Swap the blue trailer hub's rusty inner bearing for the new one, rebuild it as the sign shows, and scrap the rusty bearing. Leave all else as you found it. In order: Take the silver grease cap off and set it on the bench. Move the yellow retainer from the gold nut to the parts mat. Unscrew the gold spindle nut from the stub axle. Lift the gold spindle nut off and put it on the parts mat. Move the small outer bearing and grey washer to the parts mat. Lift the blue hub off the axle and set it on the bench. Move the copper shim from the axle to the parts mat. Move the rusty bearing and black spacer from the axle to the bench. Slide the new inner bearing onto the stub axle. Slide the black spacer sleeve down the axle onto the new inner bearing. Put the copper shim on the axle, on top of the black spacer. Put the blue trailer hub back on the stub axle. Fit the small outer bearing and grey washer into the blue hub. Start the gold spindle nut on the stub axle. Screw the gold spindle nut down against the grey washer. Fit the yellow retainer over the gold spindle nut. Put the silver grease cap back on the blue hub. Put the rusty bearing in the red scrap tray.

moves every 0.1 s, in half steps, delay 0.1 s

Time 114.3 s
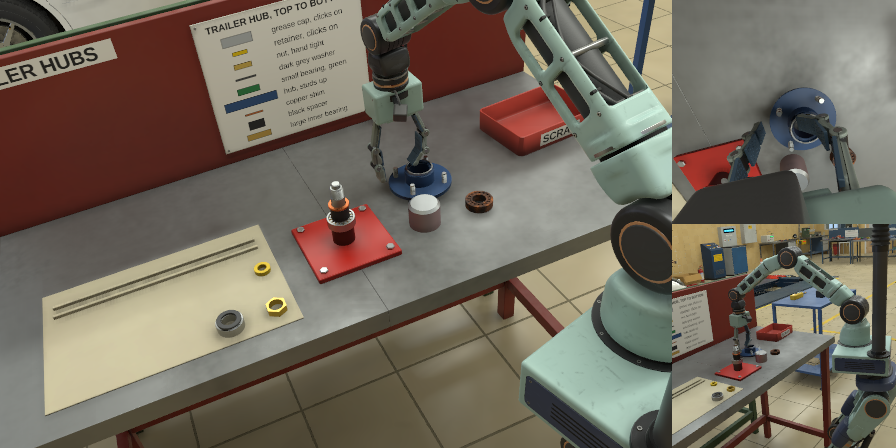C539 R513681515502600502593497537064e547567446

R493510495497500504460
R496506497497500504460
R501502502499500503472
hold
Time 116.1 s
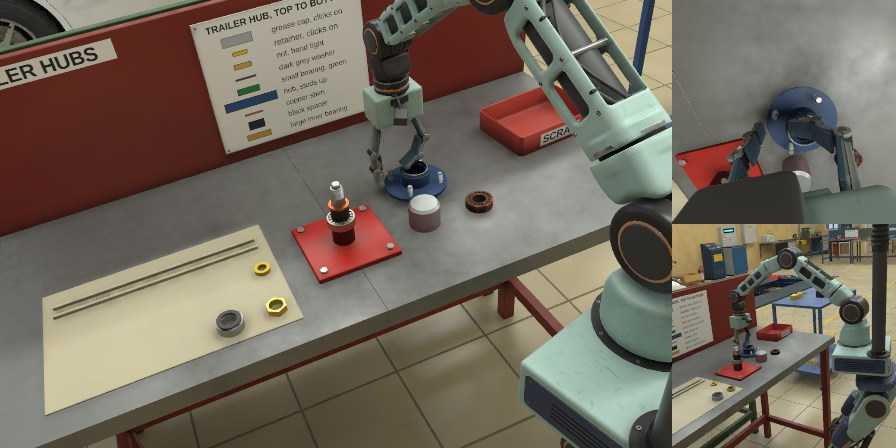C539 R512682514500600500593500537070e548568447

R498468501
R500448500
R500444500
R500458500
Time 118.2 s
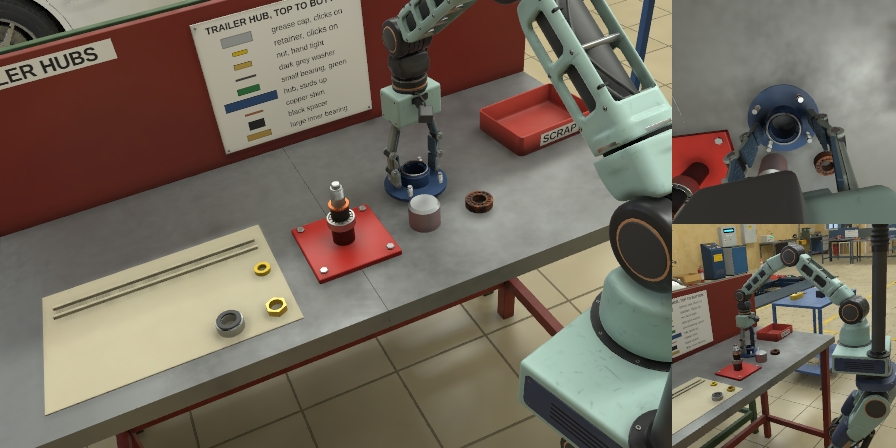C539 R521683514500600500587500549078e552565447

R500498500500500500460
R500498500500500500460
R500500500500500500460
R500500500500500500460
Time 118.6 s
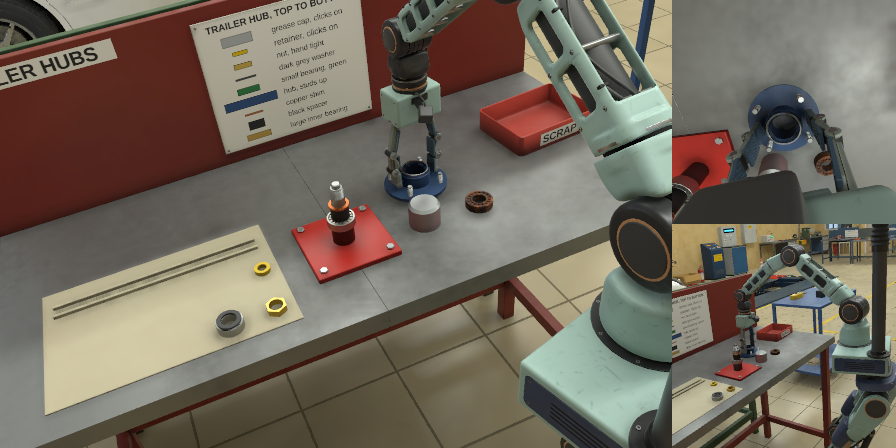C539 R521683514500600500587500549068e552565447

R501500502500500500460
R501500502500500500490
R501500502500500500490
R501500502500500500490
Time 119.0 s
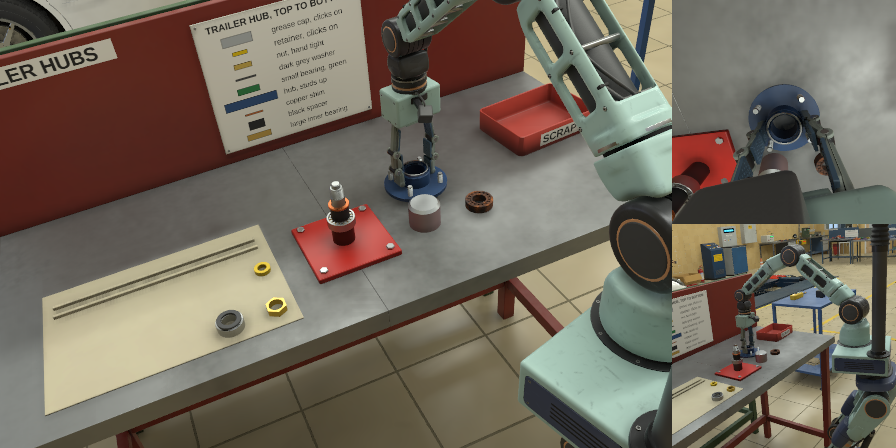C539 R520683514500600500587500549058e552565447

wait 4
R501488502
R500470500
R495436494500502500500
R486408485503504501500
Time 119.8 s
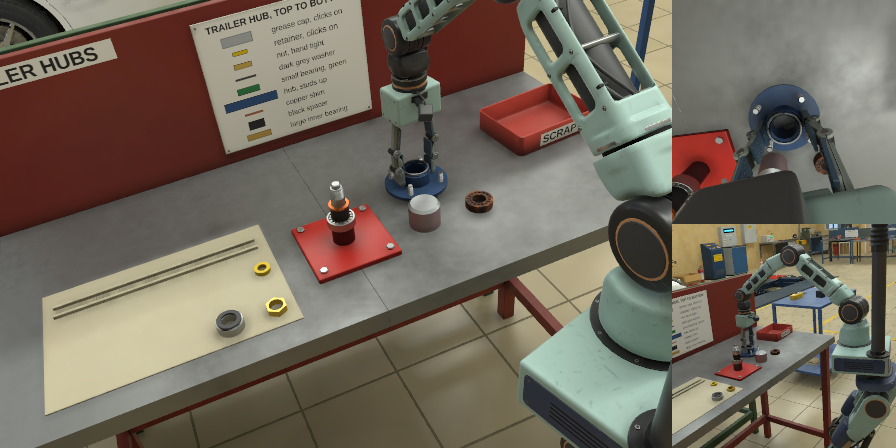C539 R521681514500600499587500549058e553565446

R473394471503504501500
R462398458500504500500
R451406450500506500500
R449418445500506500500
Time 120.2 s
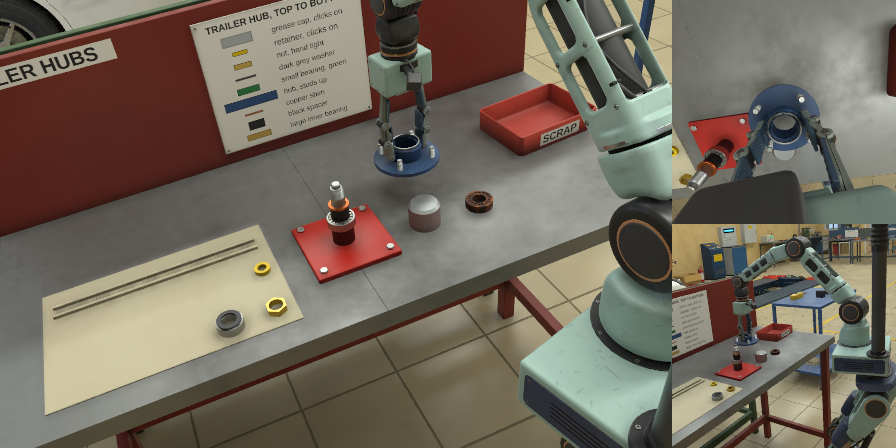C539 R515662508500600500589500546058e554556437

R444426440500504500500
R444432438498504501500
R437438435498504501500
R436444431500504500500
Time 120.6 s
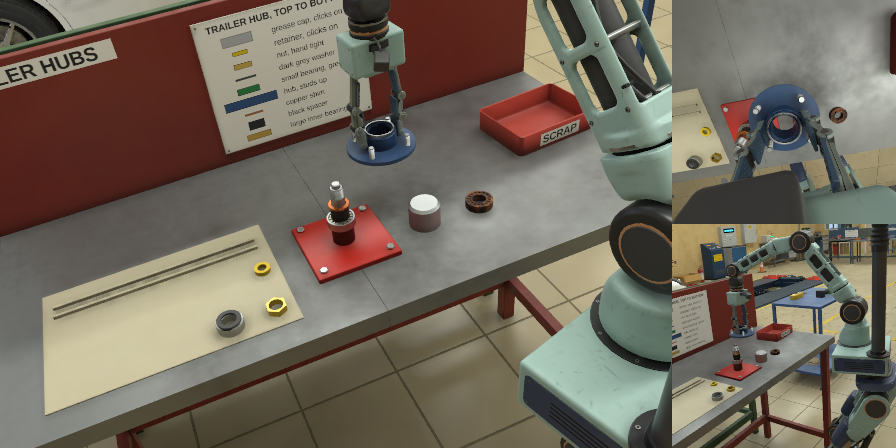C539 R503647496500600500591499542058e552550427

R434456428500504500500
R436468431501504502500
R448494443499504503500
R463518460498504501500
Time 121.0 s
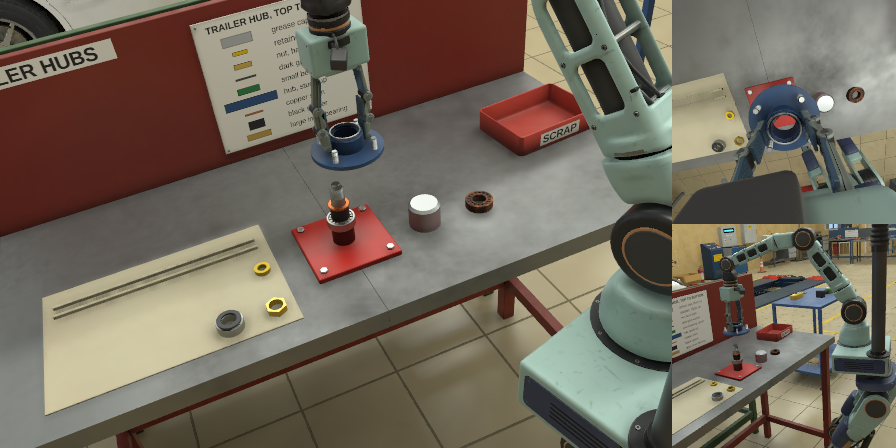C539 R489638481501600501592499539058e549547420

R481528480
R495524494500502500500
R504510498
hold
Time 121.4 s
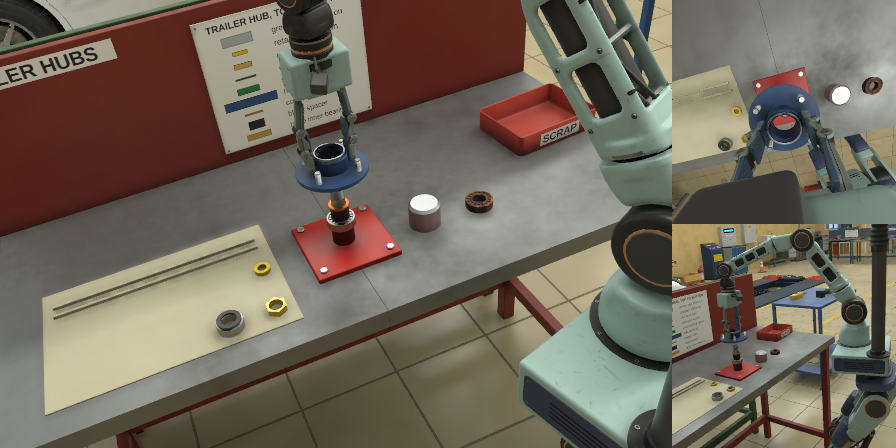C539 R484645476501600500593499537058e546548419

hold
hold
R503506501
R503520501
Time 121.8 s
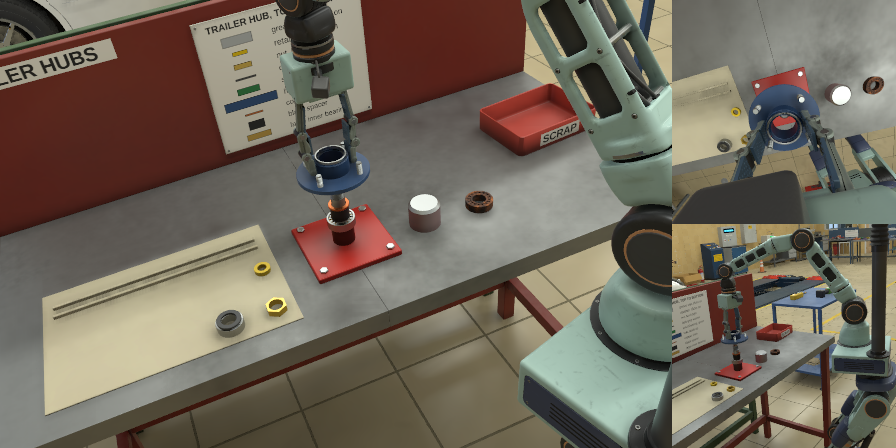C539 R484645476500600500593500537058e546548419

R502530499
R500532500
R502544499
R502554499
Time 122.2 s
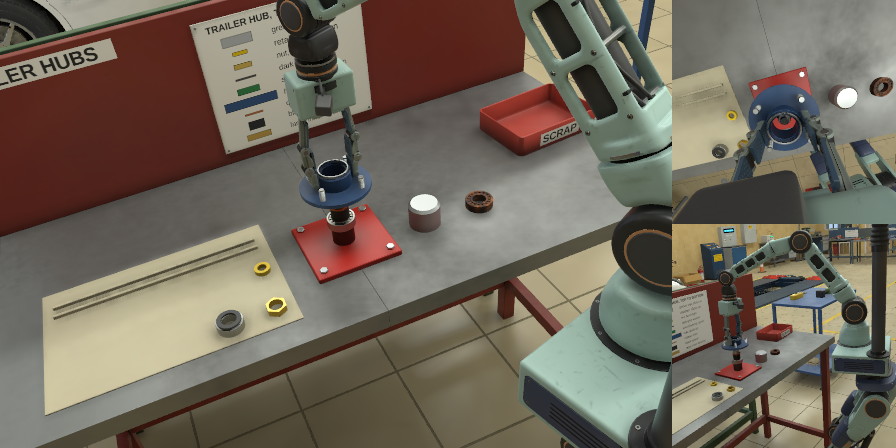C539 R484654476500600500593500537058e544550421

R502552499
R502540499
R502522499
R502508499
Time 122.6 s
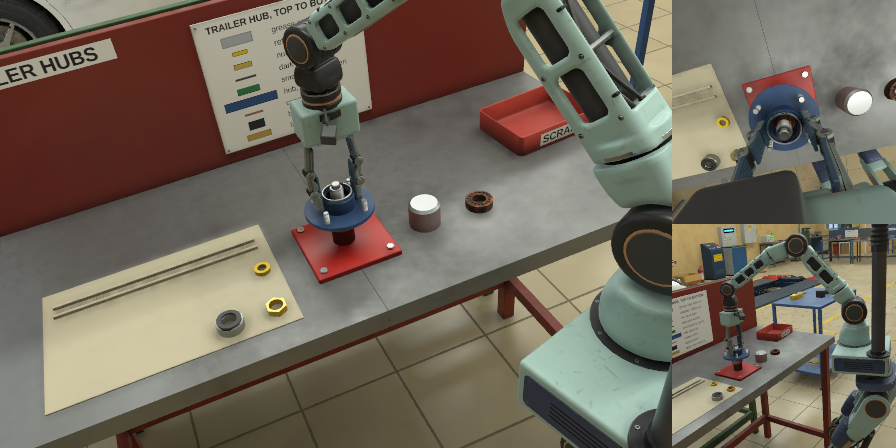C539 R484666476500600500593500537058e541553423

hold
R500496500
hold
hold
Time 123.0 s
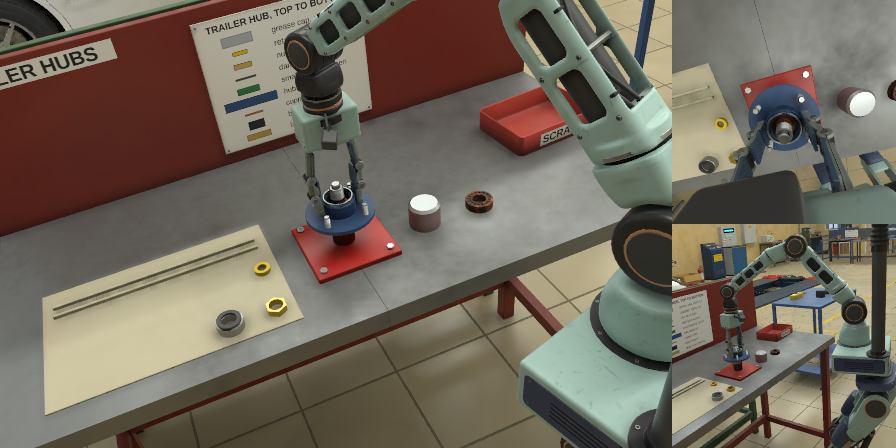C539 R484667476500600500593500537058e541553424

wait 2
R501500497
R501508497
R502510499
R500502500
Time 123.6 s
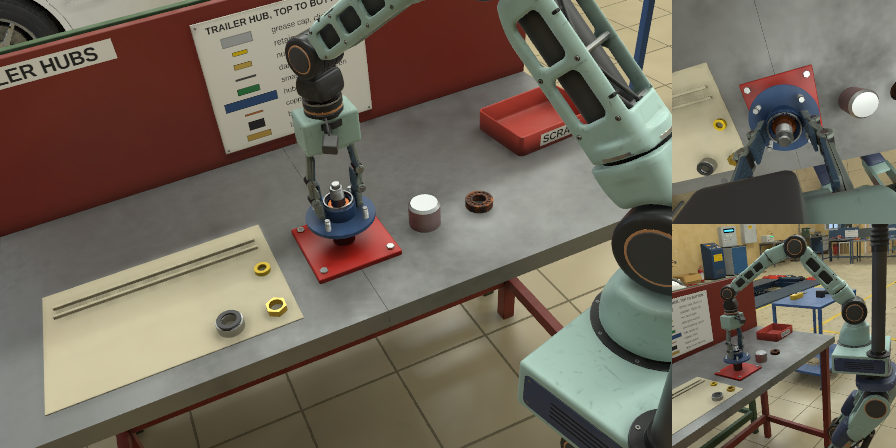C539 R484669476500600500593500537058e540554424

R502496499
hold
hold
R502502499500500500516
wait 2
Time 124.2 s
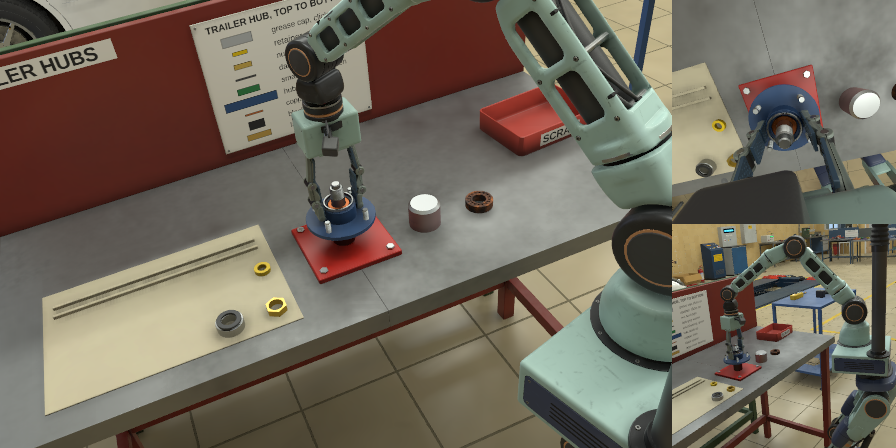C539 R484670476500600501593499537059e540554425

R500502500
hold
hold
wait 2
R500484500
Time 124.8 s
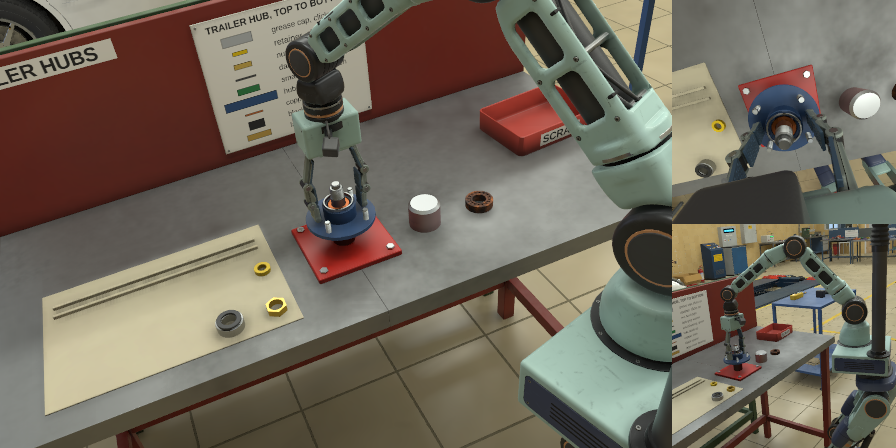C539 R484670476500600500593499537074e539555425

R500464500
R502432499
R501410497500500500492
R498404496
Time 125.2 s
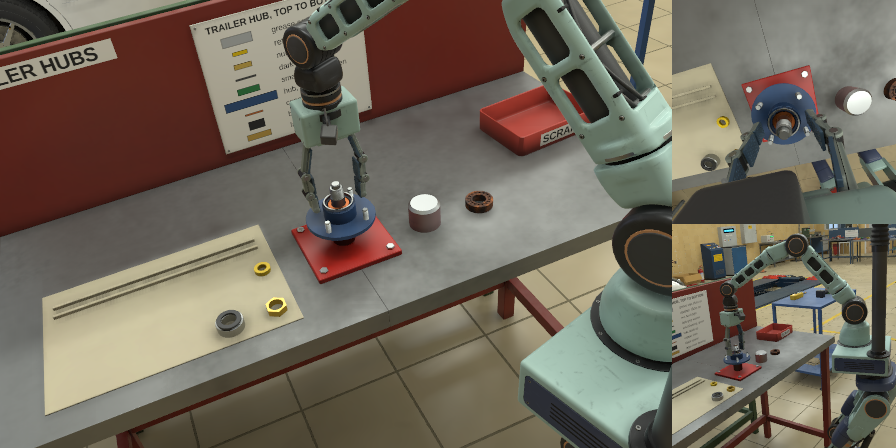C539 R484662476500600500593499537074e542552423

R492418493
R472452474
R450490451
R433522435
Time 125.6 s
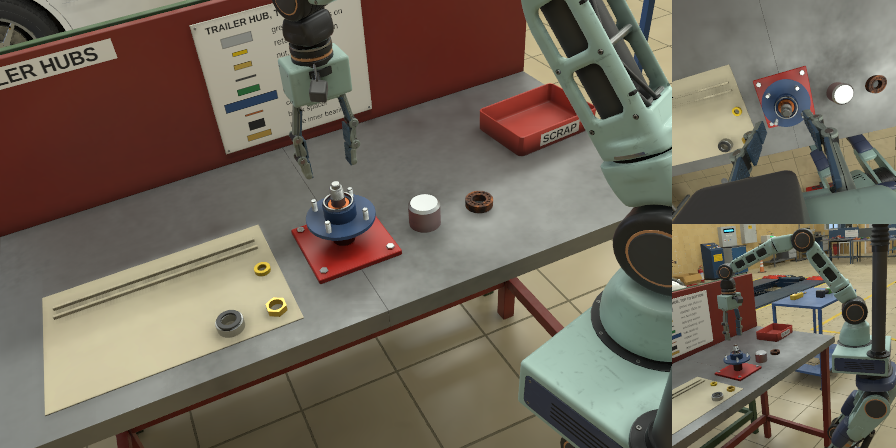C539 R482645473500600501593500537066e545548418

R426540429
R425550428
R428552428
R430556429
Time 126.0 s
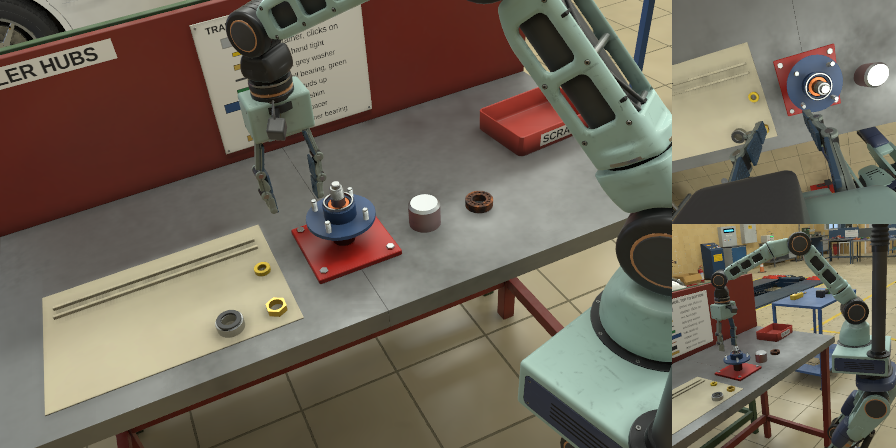C539 R466652459501600501593499537066e536552415

R429558432
R432558433
R432560433499500503500
R435560434
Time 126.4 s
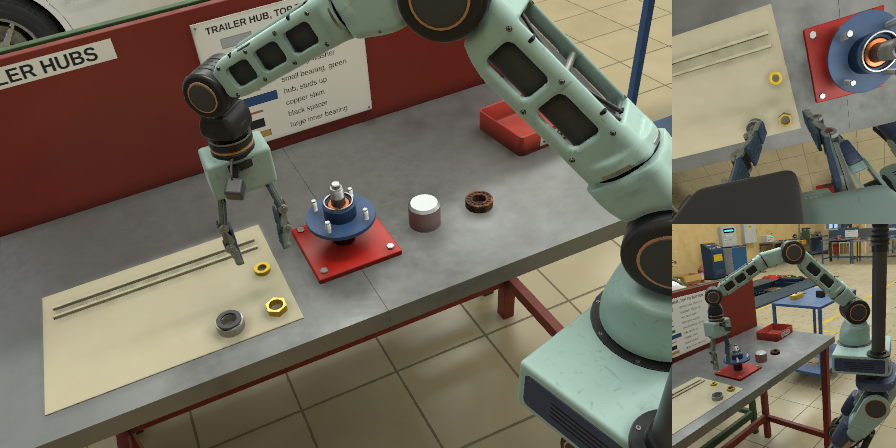C539 R451665444501600501593499537066e524559412

R438554441
R454540456
R471526472
R488512488
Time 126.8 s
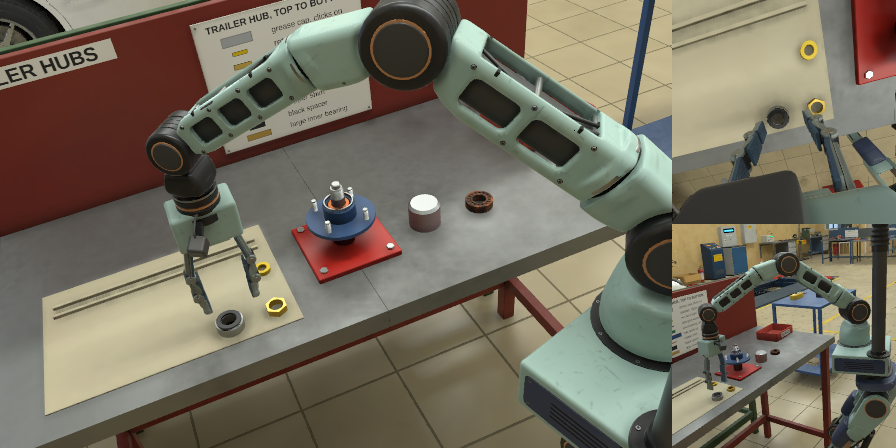C539 R438677431501600501593499537066e514569408

hold
hold
hold
R498510496
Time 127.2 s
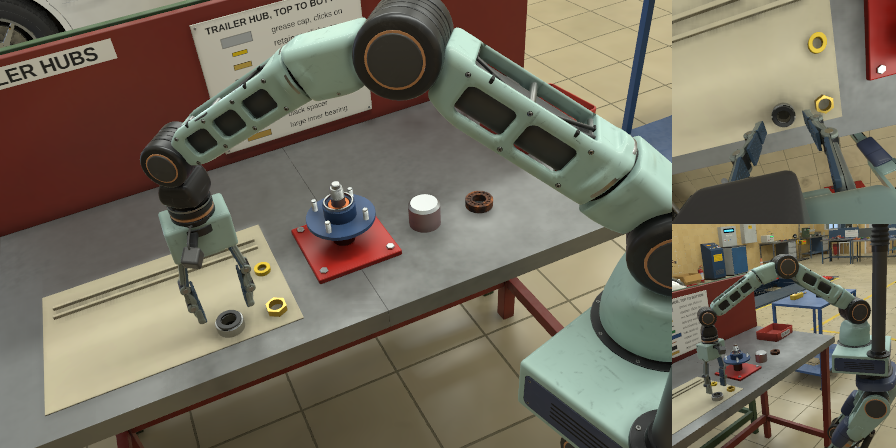C539 R437678430500600501593500537066e513570408

R494522492
R495532494
R497534499
R500524500
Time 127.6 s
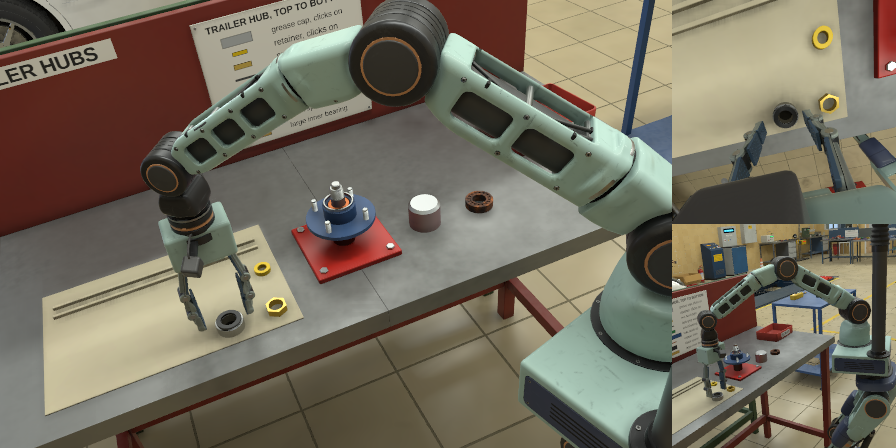C539 R436682429500600501593500537066e511572408

R500510500
hold
hold
R500502500500500500460
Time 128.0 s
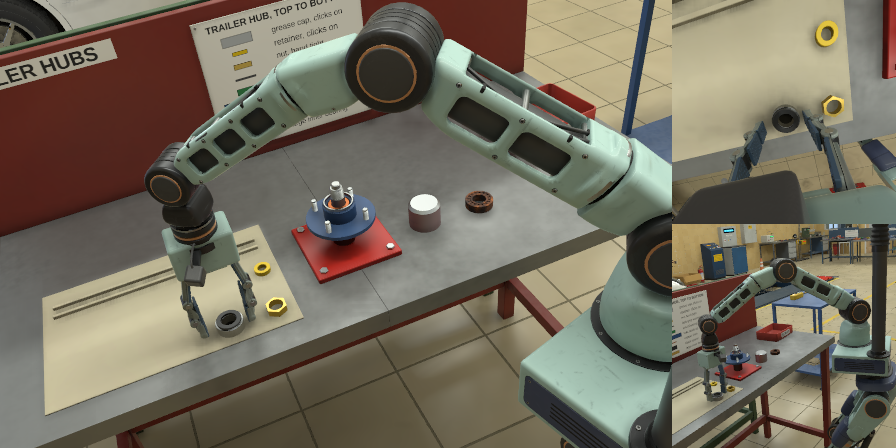C539 R436685429500600501593500537066e510574408

R500502500500500500460
R500500500500500500460
R500498500500500500460
R500500500500500500460
